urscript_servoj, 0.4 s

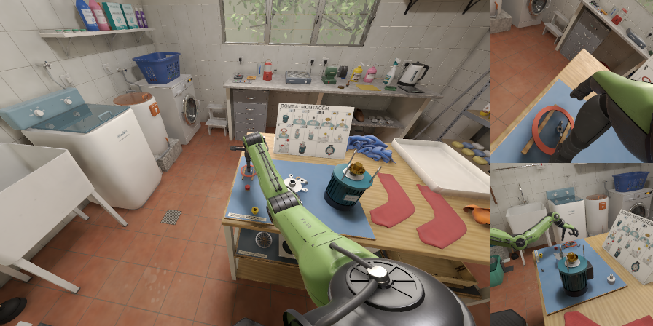R joints 46 18 62 -74 21, 695 -359 83, 0 0 -100, 87 -49 0, 96, tips 16 -12 123, 23 101 126, 6 106 125, -10 40 66. Torso joints 696. Base. Head -27 41. Camera 125 -39 640, 67 -35 -65, -46 -89 0
servoj([0.8020, 0.3065, 1.0781, -1.2905, 0.3593])
rq_move(0)
set_thumb([0.016, -0.012, 0.123])
set_index([0.023, 0.101, 0.126])
set_middle([0.006, 0.106, 0.125])
set_ring([-0.010, 0.040, 0.066])
set_torso([0.696])
set_base([0.000, 0.000, 0.0000])
set_head([-0.4773, 0.7102])

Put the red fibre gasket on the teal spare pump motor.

servoj([0.7886, 0.3032, 1.0186, -1.2167, 0.3570])
set_index([0.024, 0.106, 0.124])
set_middle([0.007, 0.105, 0.125])
set_ring([-0.010, 0.040, 0.065])
set_base([0.000, 0.000, 0.0005])
